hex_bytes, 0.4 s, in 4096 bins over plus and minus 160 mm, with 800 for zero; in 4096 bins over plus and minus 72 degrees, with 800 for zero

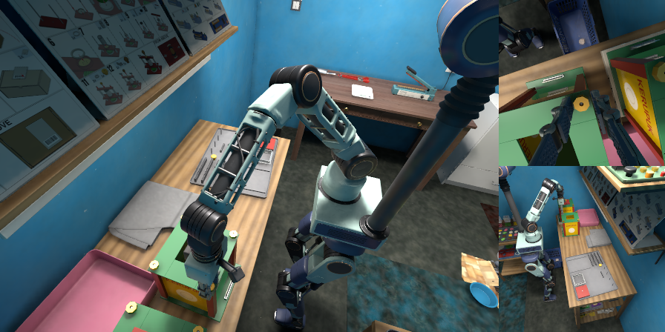R -56 692 272, 0 100 -2, -33 -1 -94, 33. Base. Camera 928, 5 68 73, 100 -7 0

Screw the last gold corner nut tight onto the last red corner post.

8038047FA7FE7FF2B0C27800800800
